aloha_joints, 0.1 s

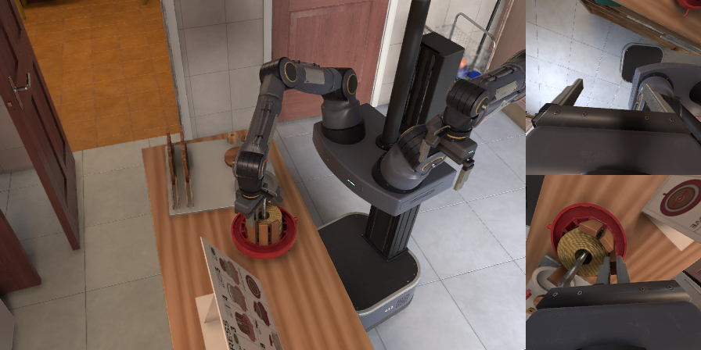R joints -22 67 15 55 -33 72 -74, 567 67 155, 0 0 -100, 89 46 0, 10. L joints -4 -33 -10 110 -25 100 -9, 180 360 404, 0 0 -100, 0 -100 0, 110. Torso joints 531. Base. Camera 1014 874 1233, -37 -62 -69, -85 52 0
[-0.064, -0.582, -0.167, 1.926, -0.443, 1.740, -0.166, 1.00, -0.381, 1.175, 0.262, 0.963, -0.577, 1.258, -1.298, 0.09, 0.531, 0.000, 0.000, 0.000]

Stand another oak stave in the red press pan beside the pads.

[-0.064, -0.582, -0.167, 1.926, -0.443, 1.740, -0.166, 1.00, -0.380, 1.180, 0.260, 0.970, -0.578, 1.248, -1.295, 0.00, 0.531, 0.000, 0.000, 0.000]
